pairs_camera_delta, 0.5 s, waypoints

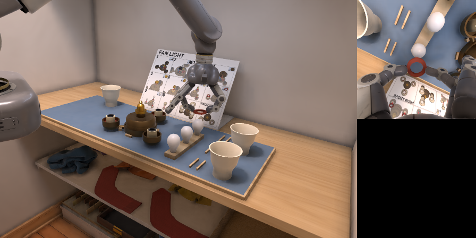R 80 -29 967, -5 95 32, -99 -7 7, 40, tips 0 -33 158, 30 114 166, 0 31 160, -30 110 168. Base. Camera 440, 6 -92 -38

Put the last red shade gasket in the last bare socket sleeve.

position x=-138 y=-3 z=-81 rotation rx=-13.3 ry=-8.3 rz=-4.7 grip=-4 thumb thumb_x=+0 thumb_y=+2 thumb_z=-1 middle middle_x=+0 middle_y=-2 middle_z=+0 ring ring_x=+0 ring_y=+1 ring_z=+0 | base forward=+0 left=+0 turn_left=+0.0
